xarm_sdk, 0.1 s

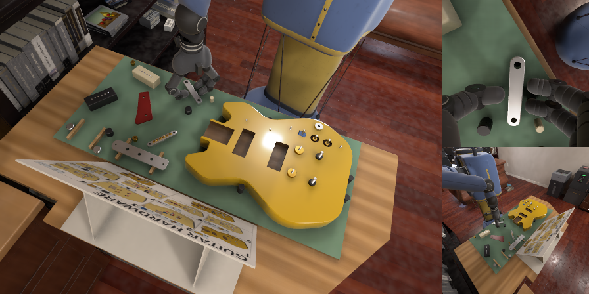R 657 -140 14, -1 0 -100, -90 44 1, 27, tips 0 -26 159, 15 24 160, -15 24 160. Base. Camera 1154 244 716, -47 -24 -85, -56 82 8
arm.set_servo_cartesian([657.2, -139.5, 13.6, 179.6, -0.1, -116.0])
arm.set_gripper_position(153)
arm.move_thumb(0.0, -25.7, 159.0)
arm.move_index(15.2, 24.4, 160.1)
arm.move_middle(-15.2, 24.2, 159.9)
base.move(0.0, 0.0, 0.0)

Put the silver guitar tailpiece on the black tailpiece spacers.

arm.set_servo_cartesian([657.0, -139.5, 13.6, 179.6, -0.1, -115.9])
arm.set_gripper_position(107)
arm.move_thumb(0.0, -18.7, 159.0)
arm.move_index(15.2, 19.4, 160.1)
arm.move_middle(-15.2, 19.2, 159.9)
